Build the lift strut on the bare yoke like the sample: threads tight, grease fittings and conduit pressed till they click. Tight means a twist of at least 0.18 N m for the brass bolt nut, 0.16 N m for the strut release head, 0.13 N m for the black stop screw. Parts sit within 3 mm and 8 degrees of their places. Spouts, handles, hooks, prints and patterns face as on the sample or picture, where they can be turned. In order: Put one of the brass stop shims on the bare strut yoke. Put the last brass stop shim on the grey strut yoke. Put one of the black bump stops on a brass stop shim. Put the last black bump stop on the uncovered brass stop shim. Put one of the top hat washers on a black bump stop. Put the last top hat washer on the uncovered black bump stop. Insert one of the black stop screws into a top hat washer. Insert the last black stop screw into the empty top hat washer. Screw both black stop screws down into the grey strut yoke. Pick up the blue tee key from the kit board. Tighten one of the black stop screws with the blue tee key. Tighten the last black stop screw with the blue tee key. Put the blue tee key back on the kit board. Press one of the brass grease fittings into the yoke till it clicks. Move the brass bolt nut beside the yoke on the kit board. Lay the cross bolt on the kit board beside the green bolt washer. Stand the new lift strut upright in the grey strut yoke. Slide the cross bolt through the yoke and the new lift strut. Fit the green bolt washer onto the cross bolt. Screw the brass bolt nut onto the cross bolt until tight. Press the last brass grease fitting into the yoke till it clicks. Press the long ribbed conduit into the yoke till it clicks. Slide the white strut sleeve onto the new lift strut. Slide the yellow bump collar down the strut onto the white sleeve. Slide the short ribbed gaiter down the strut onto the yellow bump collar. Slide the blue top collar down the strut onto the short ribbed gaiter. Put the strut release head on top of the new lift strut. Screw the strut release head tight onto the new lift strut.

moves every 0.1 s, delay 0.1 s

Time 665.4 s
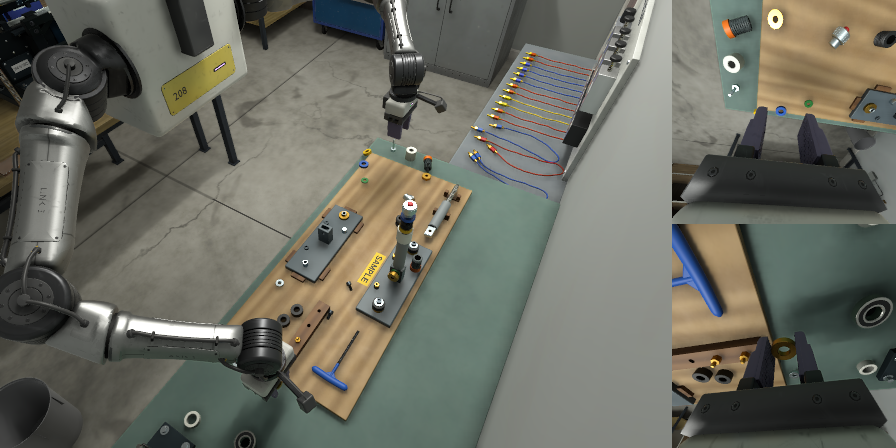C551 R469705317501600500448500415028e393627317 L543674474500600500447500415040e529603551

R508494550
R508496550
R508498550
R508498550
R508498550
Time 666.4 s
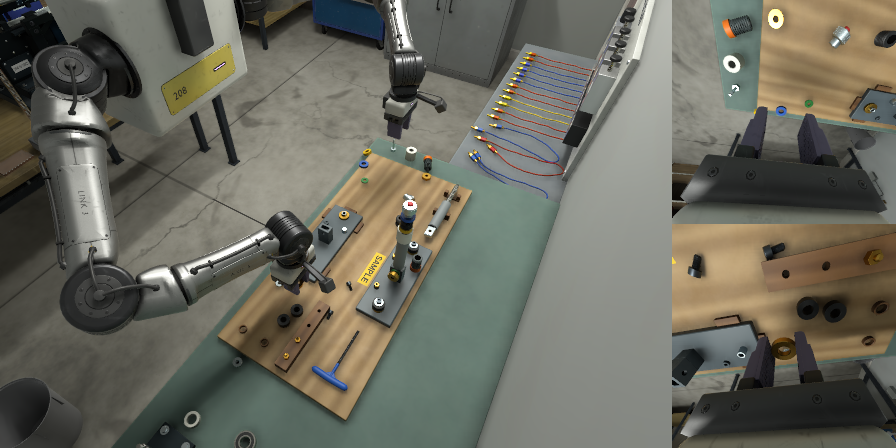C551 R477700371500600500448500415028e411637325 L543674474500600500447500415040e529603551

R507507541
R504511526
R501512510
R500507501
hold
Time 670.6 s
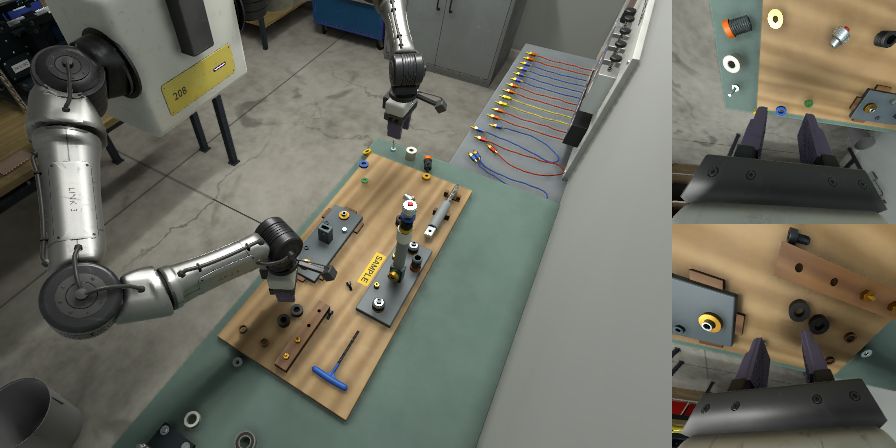C551 R471700361500600500500500400041e405630320 L543674474500600500447500415040e529603551

R493513480500486500500
R498511492500493500500
R500506499
R500502500
hold
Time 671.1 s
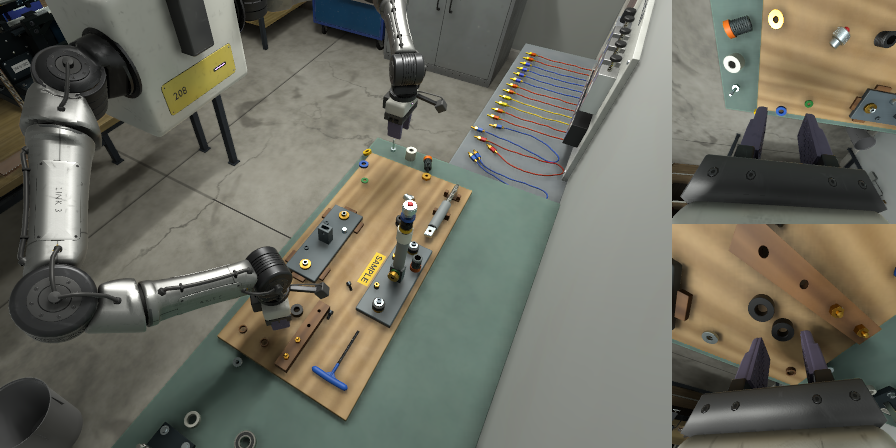C551 R468706351500600500523500403041e399629318 L543674474500600500447500415040e529603551

hold
hold
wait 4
R500504500
R501509500500499500500
R500513501
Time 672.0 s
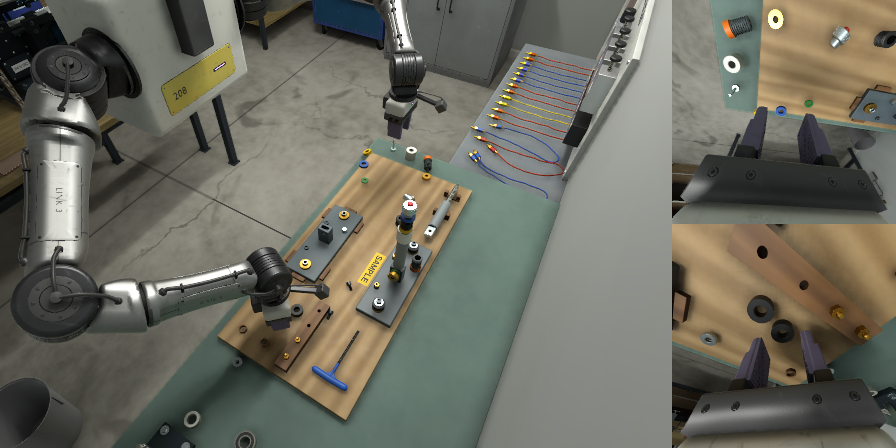C551 R468707351500600500523500403041e400629318 L543674474500600500447500415040e529603551

R500515501e505503502
R500512500e504503502
R500506499
R500504500
R500503500
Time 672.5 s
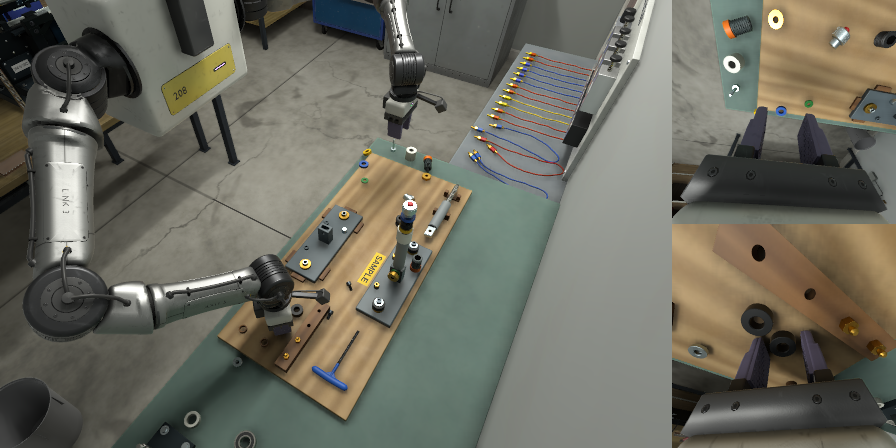C551 R468713351500600500523500403041e401631320 L543674474500600500447500415040e529603551

hold
hold
R500500500500500500476
hold
hold
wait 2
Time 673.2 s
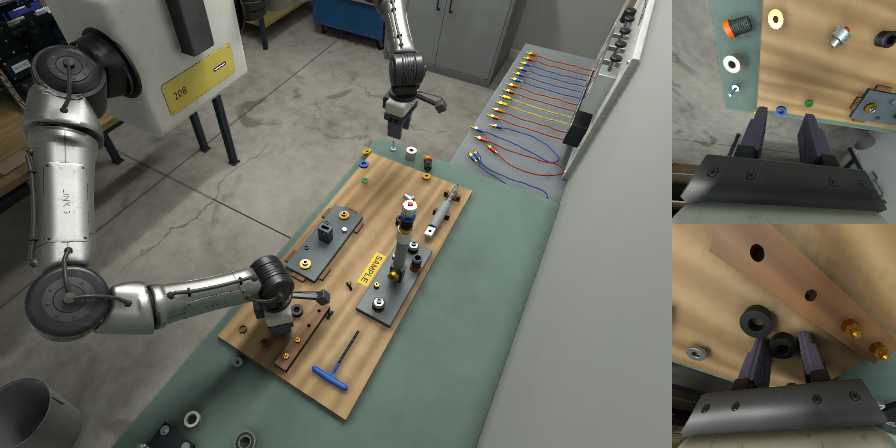C551 R468713351500600500523500403032e401632320 L543674474500600500447500415040e529603551

hold
hold
hold
R500496500500501500500
R500490502500504500500
R504483512500510500500
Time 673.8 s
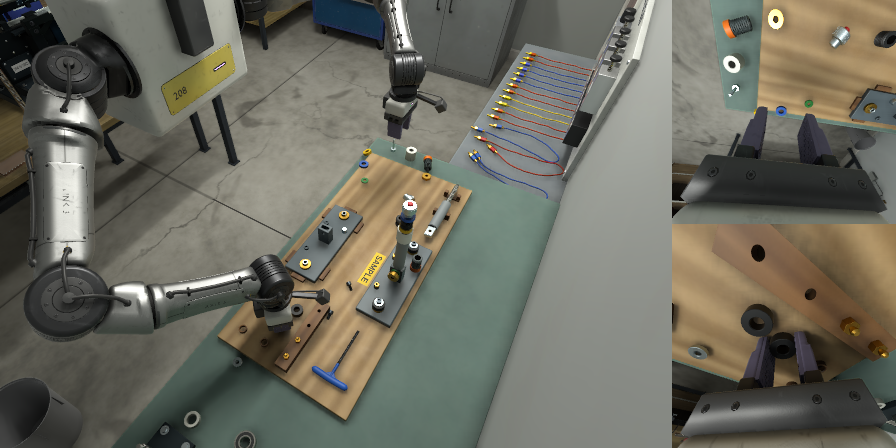C551 R468712351500600500522500402028e401631320 L543674474500600500447500415040e529603551

R507480524500516501500
R512481539500522501500
R515485549500527500500
R516488553500529500500e531516516
R516490553500529500500
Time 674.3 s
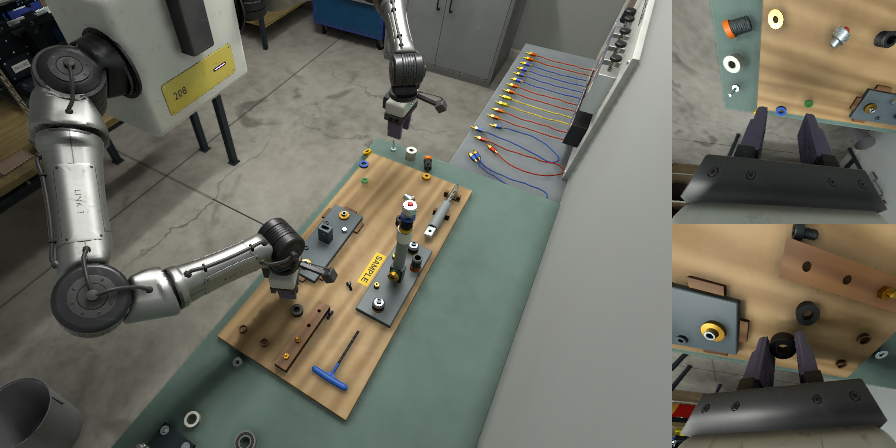C551 R473703370500600500484500401028e408634322 L543674474500600500447500415040e529603551

R514495547500526500500
R511502538500521500500
R506508522500514500500
R502510508500507500500
R500506500
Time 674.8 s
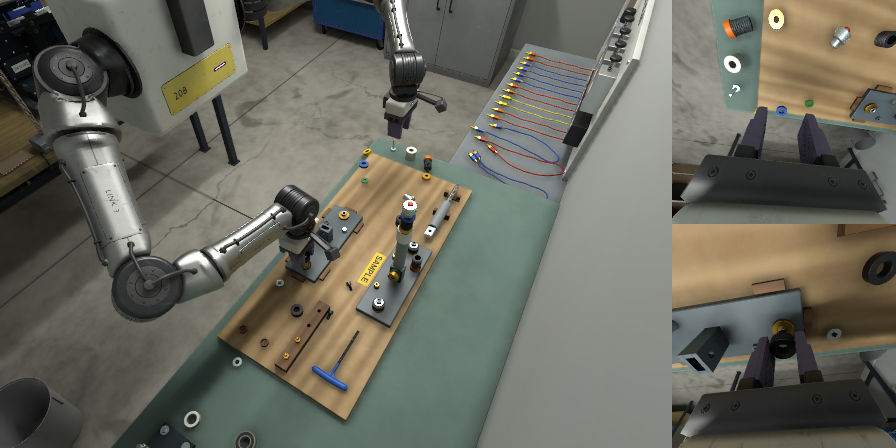C551 R479703389499600500448500414028e421644333 L543674474500600500447500415040e529603551

hold
R500500500500500500500
hold
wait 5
R500501500
R500504500
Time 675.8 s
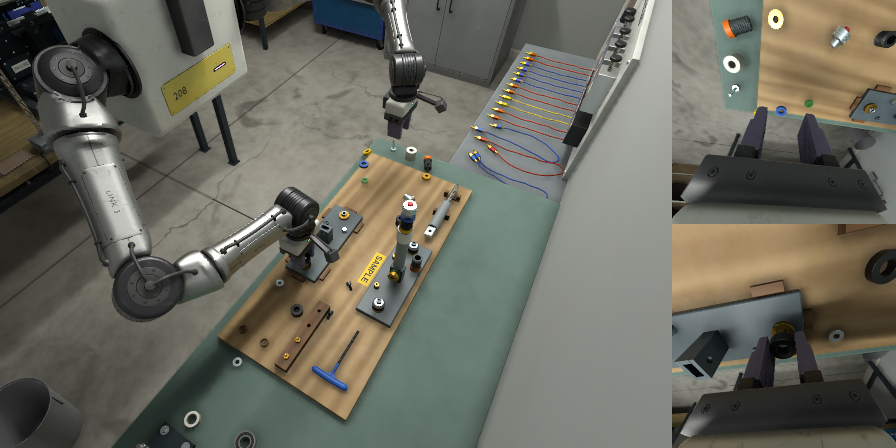C551 R479704389500600500447500415028e421645333 L543674474500600500447500415040e529603551

R500506500
R499506500
R500505500
R500505500
R500506500
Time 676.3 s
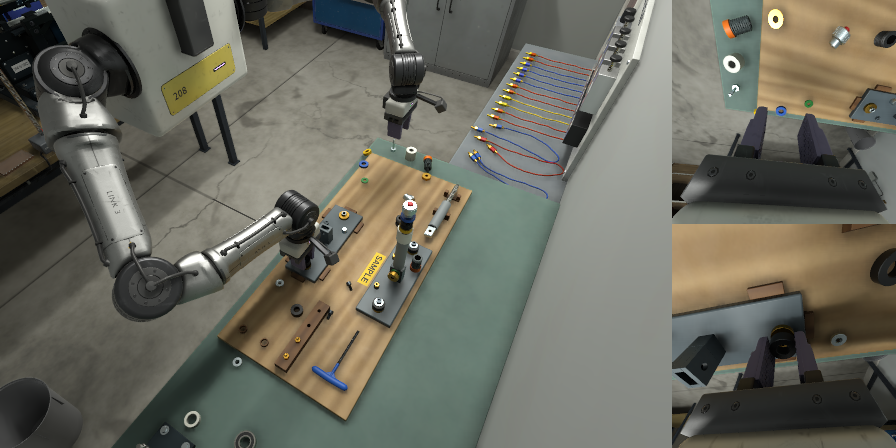C551 R479706389500600500447500415028e421646334 L543674474500600500447500415040e529603551

R499505500
hold
R500501500
hold
hold
R499500500500500500510
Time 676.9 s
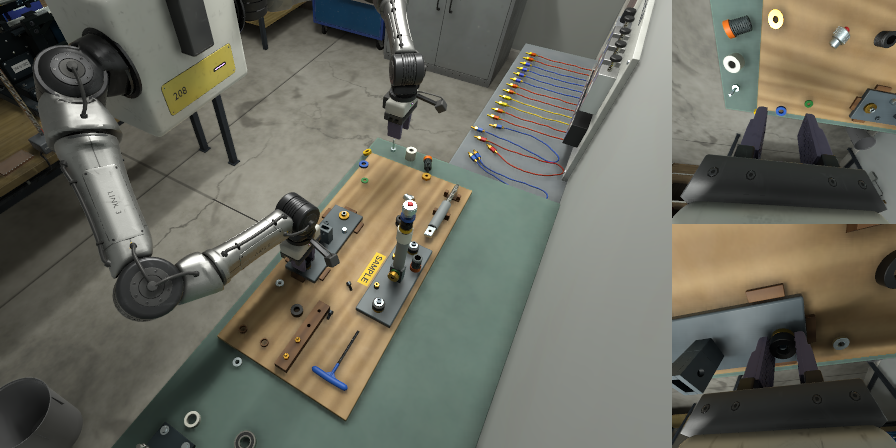C551 R479708389500600500447500415028e420647334 L543674474500600500447500415040e529603551

R499500500500500500508
hold
hold
R500500500
R501497500
R501491500500500500505
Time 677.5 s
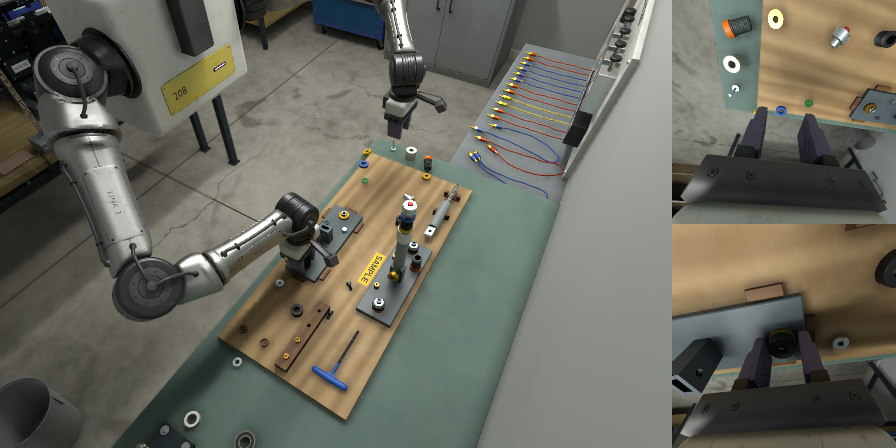C551 R479708389500600500447500415036e420647334 L543674474500600500447500415040e529603551

R500485490
R498482475e490482484
R497485460
R496493451
R496501450
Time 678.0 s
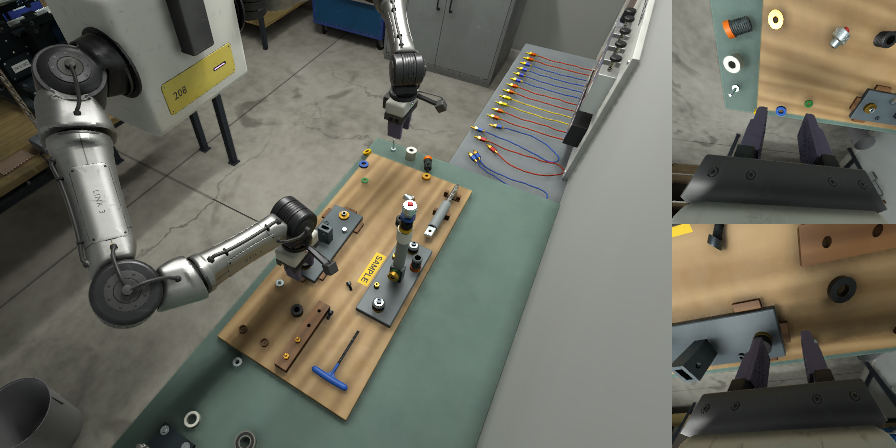C551 R478701377500600500447500415041e416640328 L543674474500600500447500415040e529603551

R496506452
R497510463
R498513480
R499511493
hold
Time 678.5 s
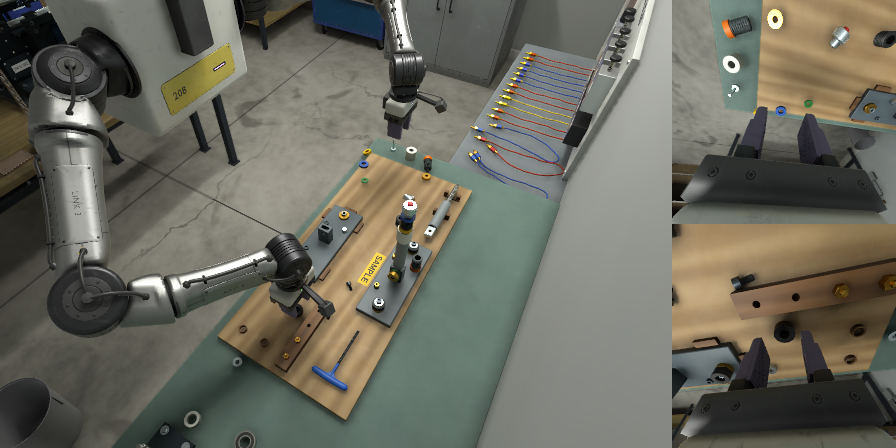C551 R476705358500600500447500415041e406636323 L543674474500600500447500415040e529603551

hold
hold
hold
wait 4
R500504500
R500509500
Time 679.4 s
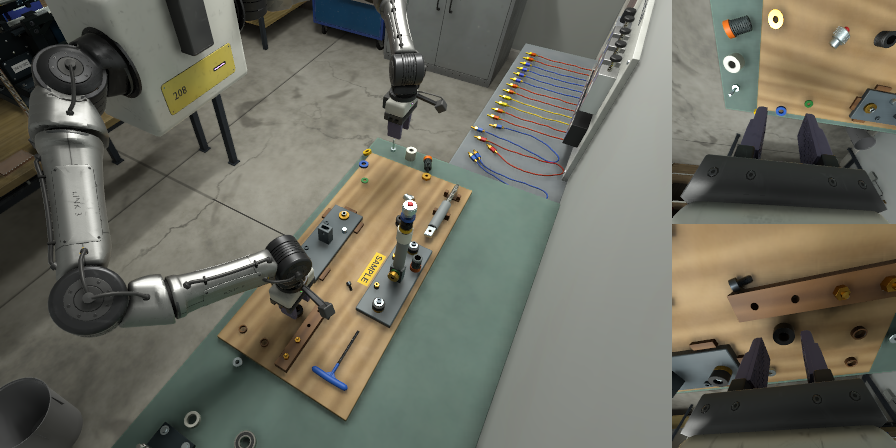C551 R476706358500600500447500415041e406636323 L543674474500600500447500415040e529603551

R500514500
R500515500
R500511500
R500507500e502500500
R501504500
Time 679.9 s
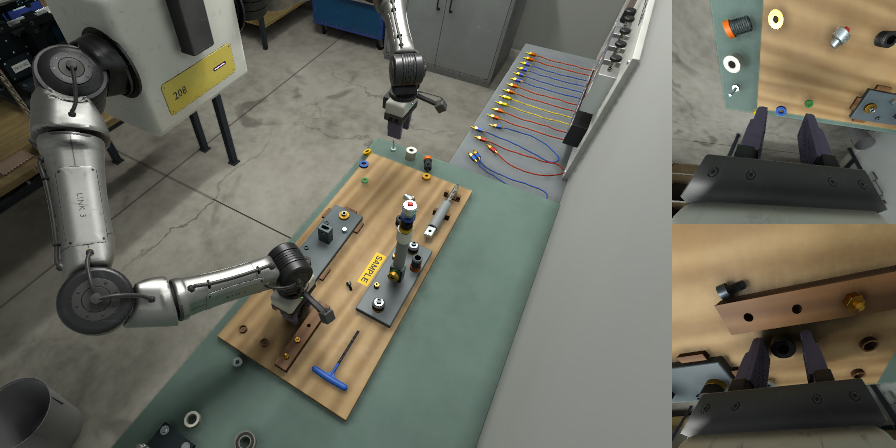C551 R476712358500600500447500415041e407639325 L543674474500600500447500415040e529603551

R501502500
R500501500
hold
R499500500500500500476
R500500500
hold
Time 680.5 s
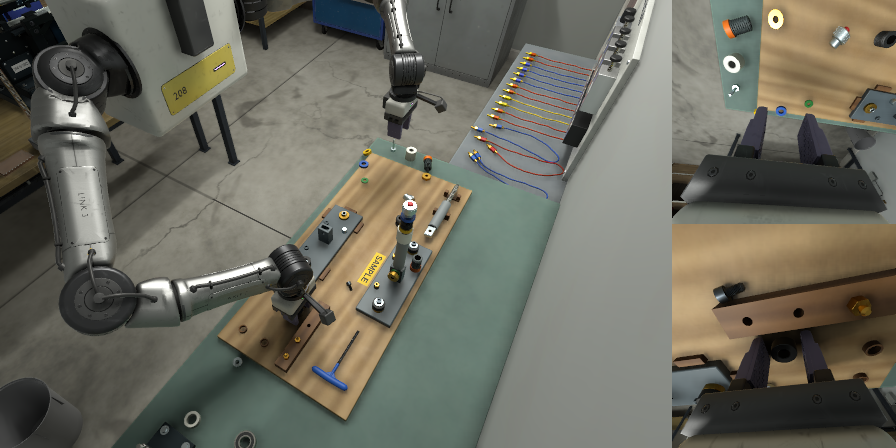C551 R476713358500600500447500415041e407639325 L543674474500600500447500415040e529603551

hold
hold
hold
hold
hold
R500495500
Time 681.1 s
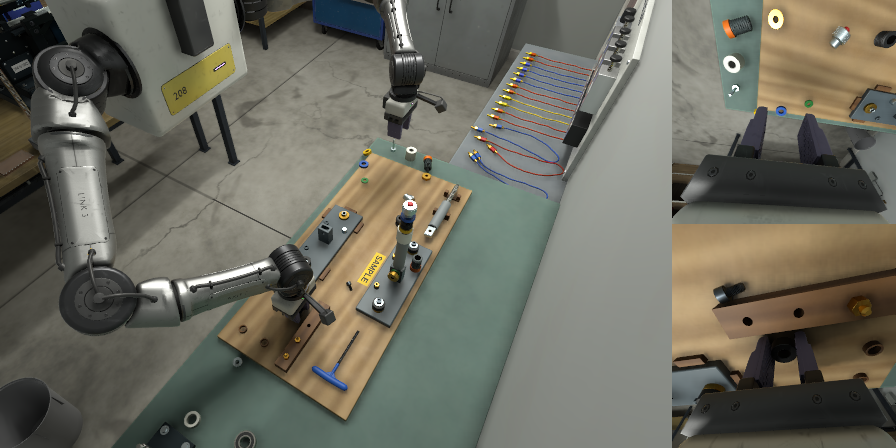C551 R477713358500600500447500415028e407639325 L543674474500600500447500415040e529603551

R501487502
R504476508
R507468517
R512470529
R516478539
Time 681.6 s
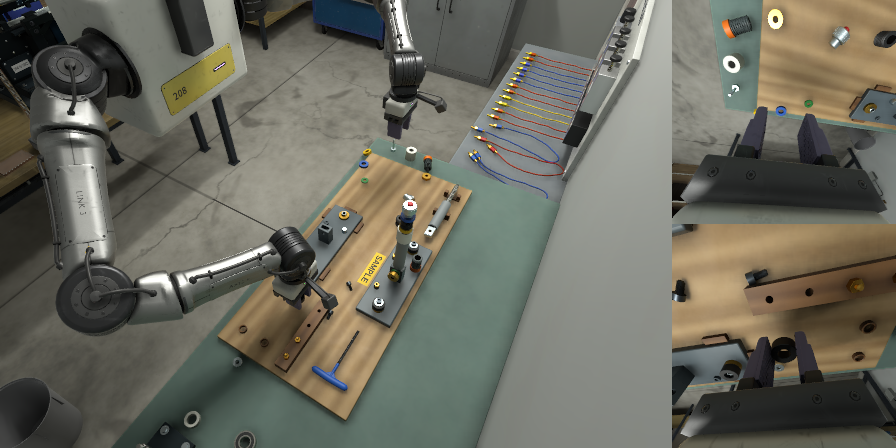C551 R479702363500600500447500415028e409636324 L543674474500600500447500415040e529603551

R519486545e534505515
R519491547e536507519
R519493547e535509522
R519494547e535509525
R519495547e535508527
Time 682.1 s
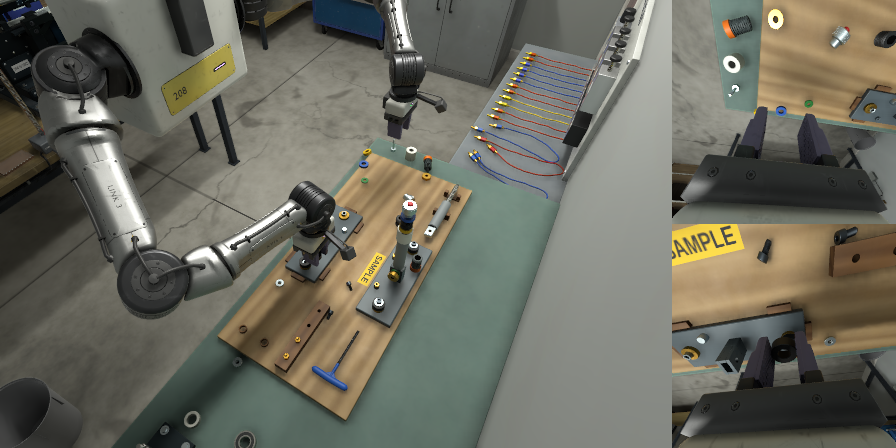C551 R489696387500600500447500415028e426640332 L543674474500600500447500415040e529603551

R519495547
R519495546
R519495547
R519499547
R518504545
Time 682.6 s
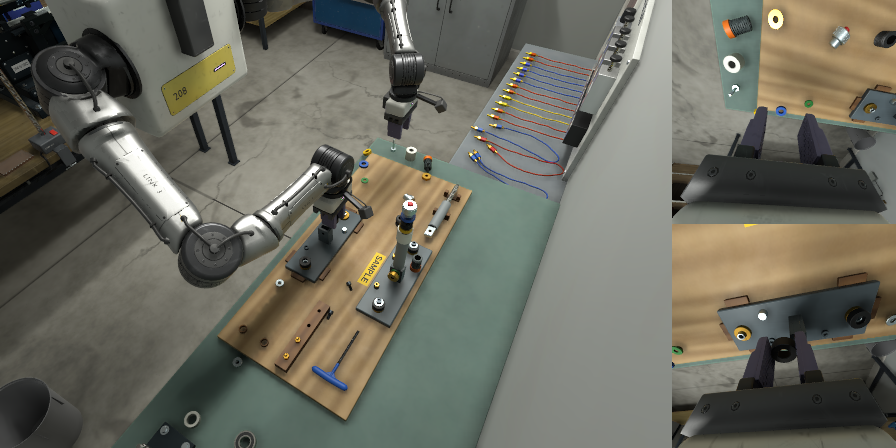C551 R499693413500600500447500415028e444644349 L543674474500600500447500415040e529603551

R515516538e519507534
R511526528e512508528
R506524514
R502516505
R500507500
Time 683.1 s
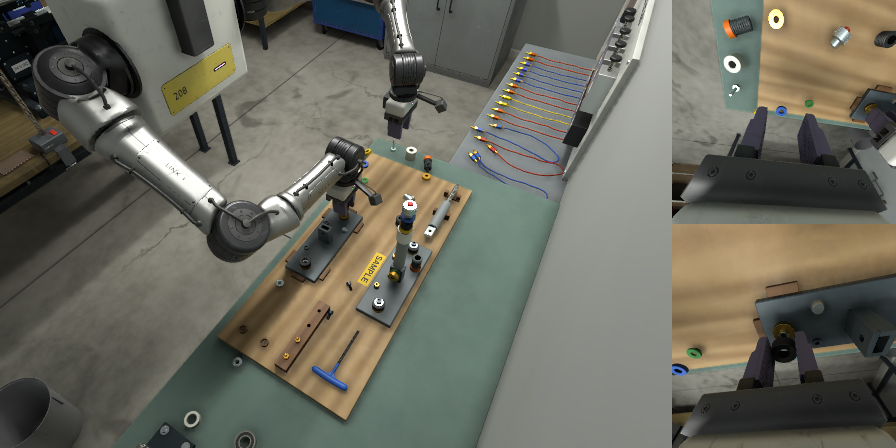C551 R505703429500600500447500415028e453648366 L543674474500600500447500415040e529603551

R500503499
hold
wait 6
R500501500
R500503500
R500505501
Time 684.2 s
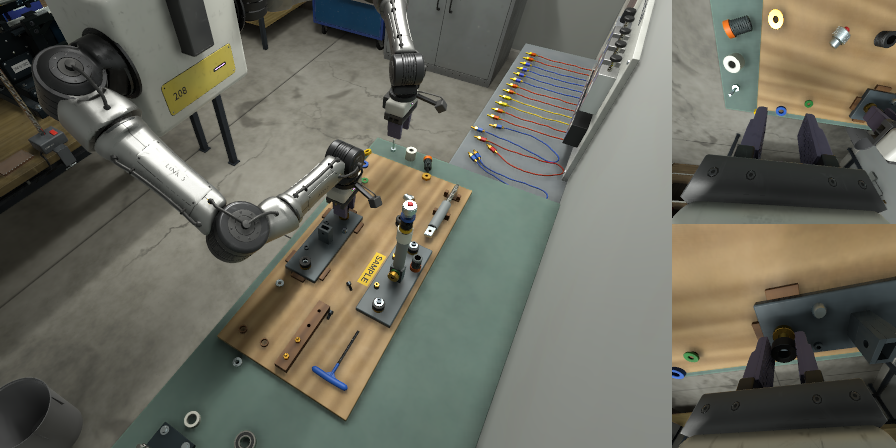C551 R505704428500600500447500415028e453649366 L543674474500600500447500415040e529603551

R500506501
R500506500
R500506499
R500506500
R500500500
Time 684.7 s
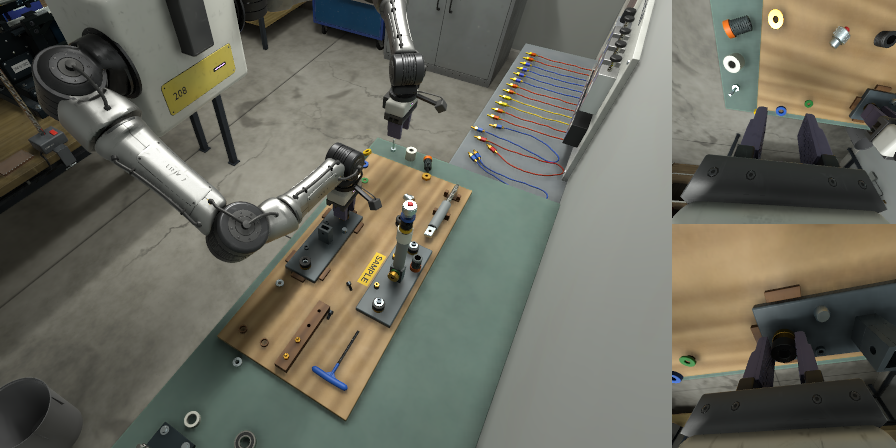C551 R505706429500600500447500415028e452650367 L543674474500600500447500415040e529603551

hold
hold
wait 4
R500500499
R500501499
R500503499500500501500
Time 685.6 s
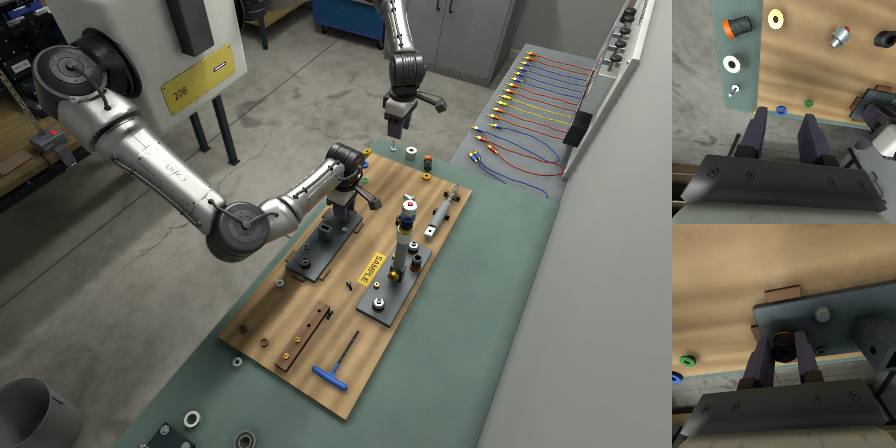C551 R505706428500600500447500415028e452650367 L543674474500600500447500415040e529603551

R500505500
R500505500
hold
hold
R500500500
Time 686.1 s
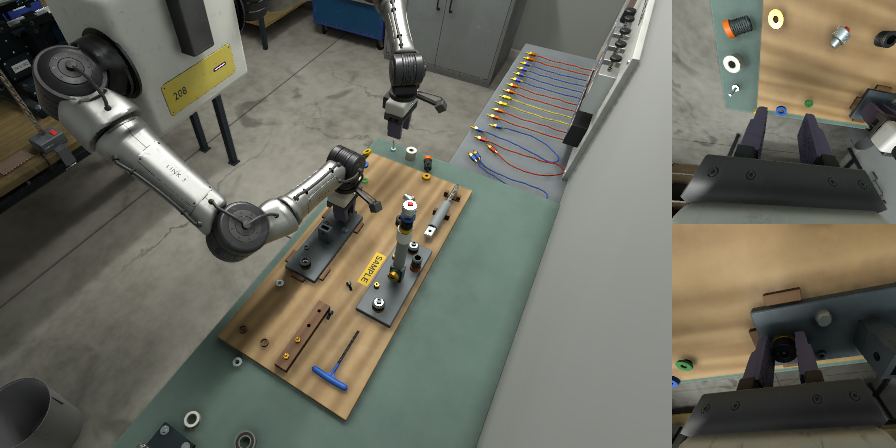C551 R505708428499600500447500415028e452651368 L543674474500600500447500415040e529603551

hold
R500500500500500500510
R500500500500500500508
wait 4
R500498500
R500493500
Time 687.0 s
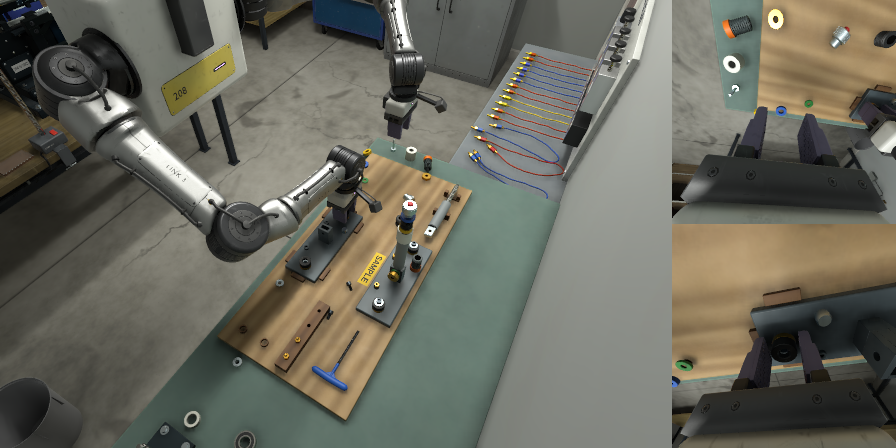C551 R505708428499600500447500415036e452651368 L543674474500600500447500415040e529603551

R498484497
R494472492
R487469483
R478475472
R472484463500500500496e476491460
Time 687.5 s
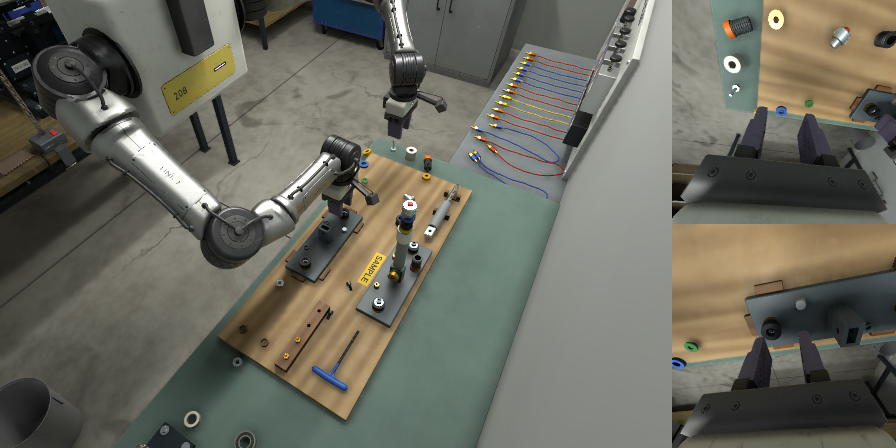C551 R501696423499600500447500415036e451647361 L543674474500600500447500415040e529603551

R469492460e470492459
R468497460e466494461
R468499460e463494464
R467500459e460493466
R468500459500500500500e459490468
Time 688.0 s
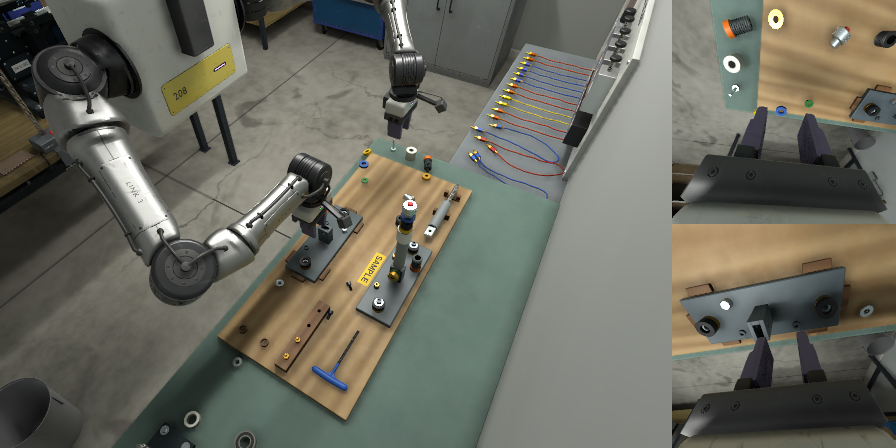C551 R484693401500600500447500415032e435643340 L543674474500600500447500415040e529603551

R468502460
R469506460
R472513464
R477523470
R484528480
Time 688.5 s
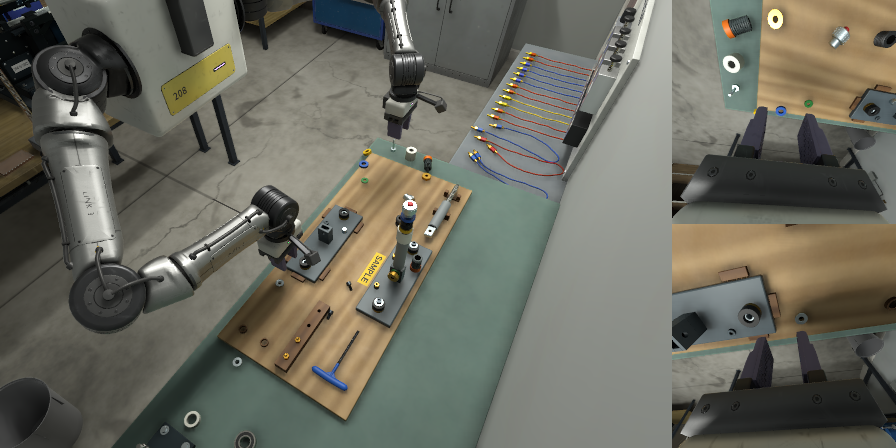C551 R468697380500600500447500415032e411639326 L543674474500600500447500415040e529603551

R492523490
R498513498
R500506500
hold
R500500500
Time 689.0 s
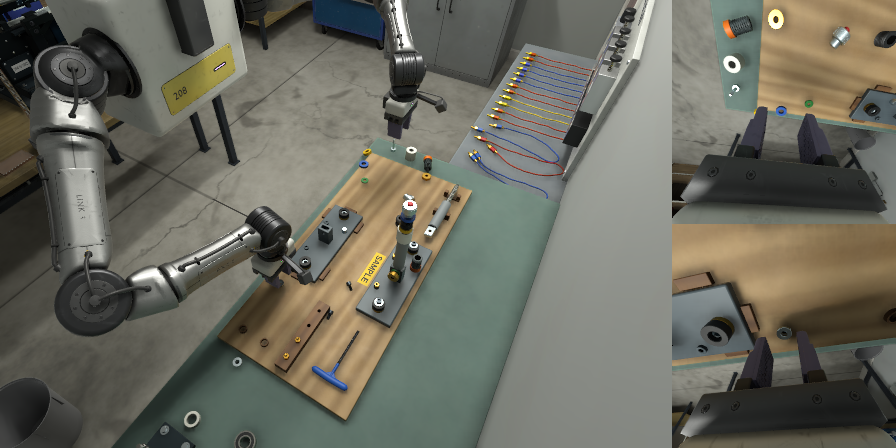C551 R465705377500600500447500415032e404640325 L543674474500600500447500415040e529603551

hold
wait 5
R500504500
R500509500
R500513500
R500515500e502503502
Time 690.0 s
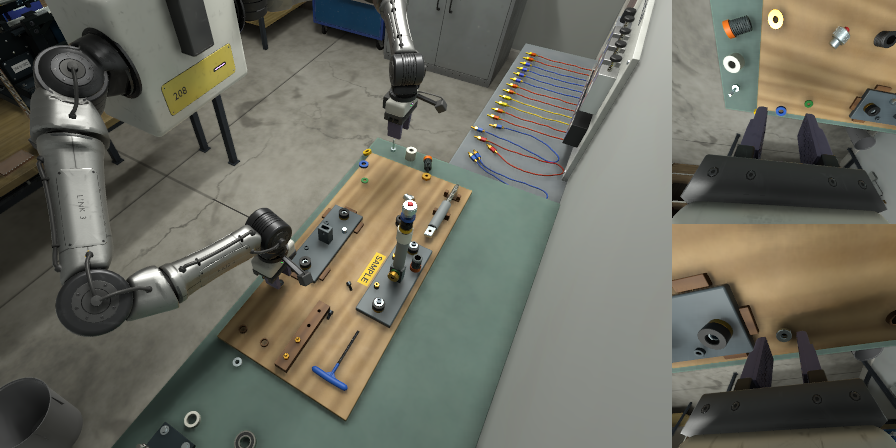C551 R465707376500600500447500415032e404641325 L543674474500600500447500415040e529603551

R500512500
R500507500
R500503500
R500502500
hold
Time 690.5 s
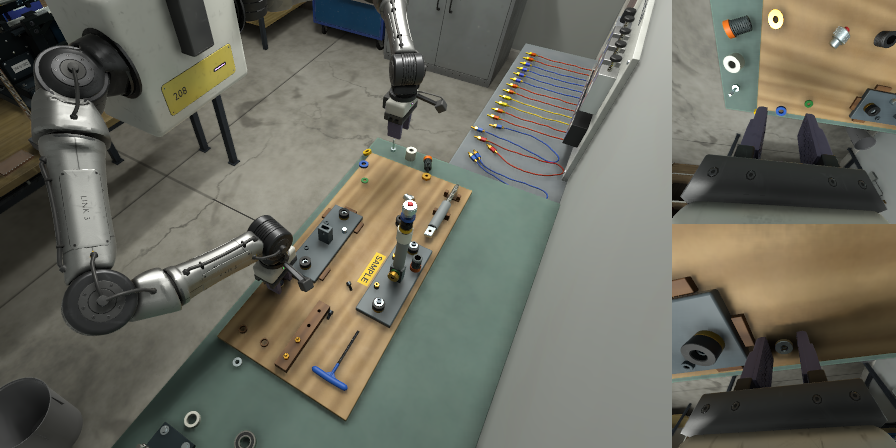C551 R465712377500600500447500415032e405643326 L543674474500600500447500415040e529603551

hold
R500500500500500500477
hold
hold
hold
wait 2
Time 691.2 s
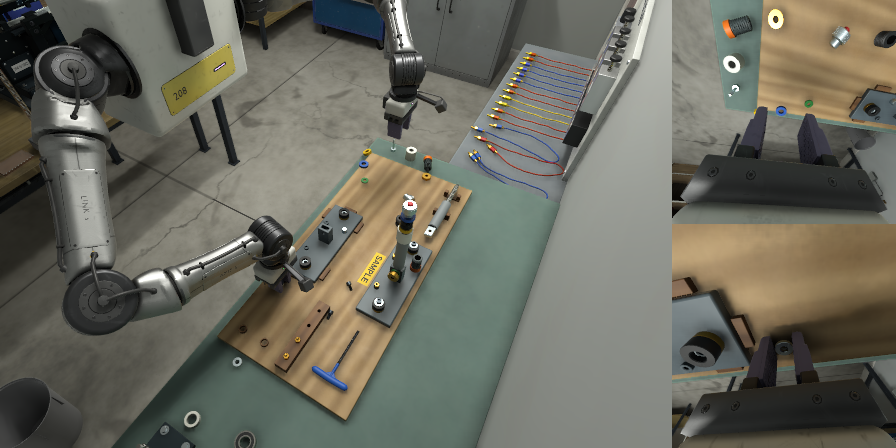C551 R465713377500600500447500415020e405643326 L543674474500600500447500415040e529603551

hold
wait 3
R500494500
R501486501
R506475507
R513468515
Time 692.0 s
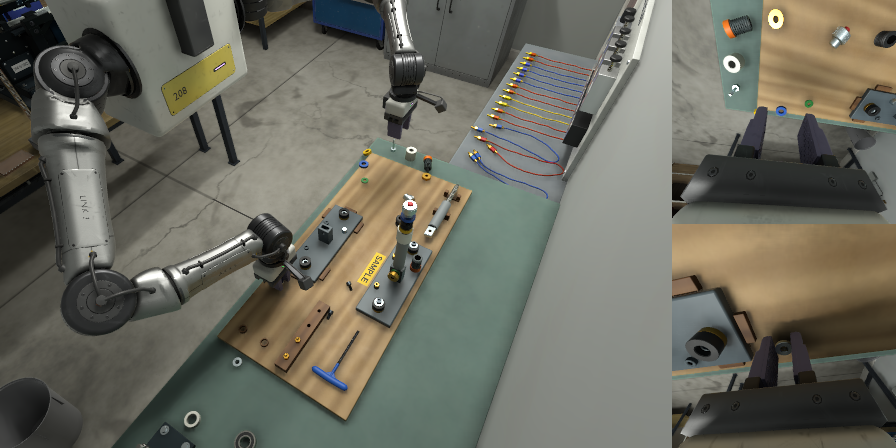C551 R465710377500600500447500415019e405642326 L543674474500600500447500415040e529603551

R520470525
R526476533
R530484538e544505521
R532489540e545505525
R531492540e543506528
